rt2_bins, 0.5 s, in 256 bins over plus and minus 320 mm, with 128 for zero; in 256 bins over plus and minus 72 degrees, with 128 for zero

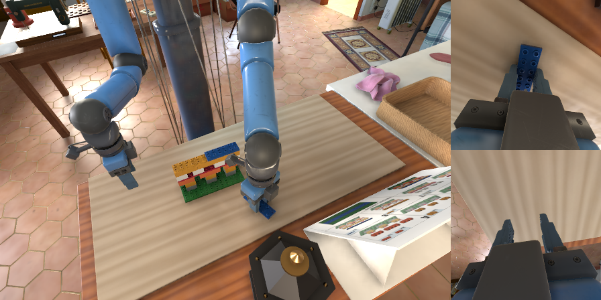R 380 -330 896, 0 0 -100, 100 -4 0, 48. L 578 -28 824, 0 0 -100, 31 -95 0, 31. Base. Camera 857 -210 1432, -62 22 -75, 41 91 -7

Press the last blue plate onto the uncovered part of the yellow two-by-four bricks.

0 128 128 128 128 128 128 124 128 128 138 128 128 128 255 128 128 128
